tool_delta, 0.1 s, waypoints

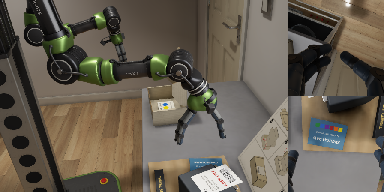R 131 521 679, -7 97 -23, -97 -11 -20, 126, tips 0 -73 146, 12 72 146, -12 72 146. L -154 492 1327, 16 98 -14, -23 17 96, 14, tips 0 16 146, 12 -15 147, -12 -16 147. Base. Camera 1423, -4 47 88, 100 9 0

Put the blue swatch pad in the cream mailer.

R513491502505487520500i500500500m500500500 L500500500500500502499t500500500i500499500m500500500 B500500500
